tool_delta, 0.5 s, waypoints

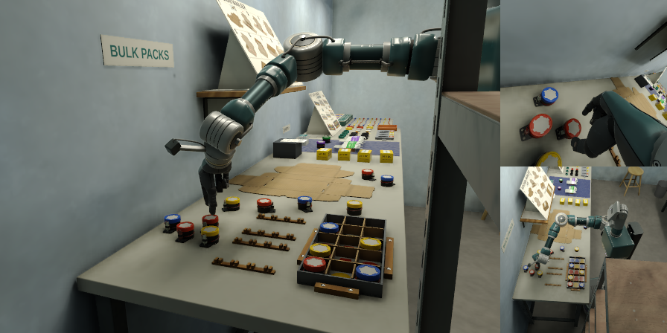R -108 302 866, 0 100 2, -29 -2 96, 30, tips 15 16 124, 15 78 125, 7 43 74, -10 41 66, -21 39 59. Base. Camera 367, -1 23 97, 100 3 0

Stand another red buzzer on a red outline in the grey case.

R501500529500500501501t500501500i500499500m500500499r500500499l500500500 B500500500
